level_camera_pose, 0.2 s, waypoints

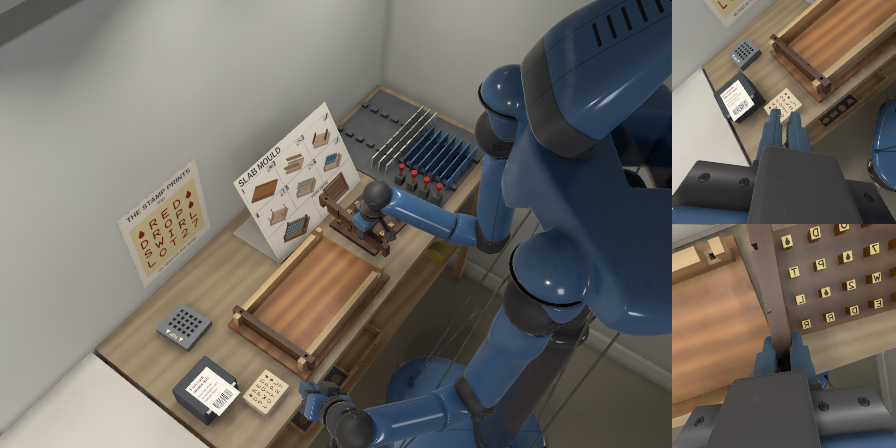R 106 1450 1112, -9 97 23, 70 -10 70, 18. L -41 1337 583, -43 62 66, 88 45 16, 10. Base. Camera 1580, 1 79 62, 100 -2 0
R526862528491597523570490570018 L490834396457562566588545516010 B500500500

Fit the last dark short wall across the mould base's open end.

R524864518489597521561490578000
